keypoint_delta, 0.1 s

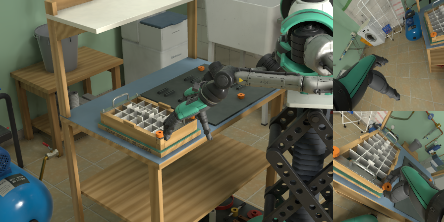R 72 939 1753, 0 100 0, -74 0 67, 20, tips 13 28 124, 24 61 125, 5 64 126, -10 43 56, -22 42 51. L 42 764 1302, 0 100 0, 98 0 -22, 96, tips 15 12 123, 21 -106 124, 4 -106 125, -13 -107 122, -28 -104 102. Base. Camera 1833, -1 47 88, 100 3 0

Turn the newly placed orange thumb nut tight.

R500500500488501510511501489t511523492i498491497m500488495r500500500l500500500 L500500500 B500500500
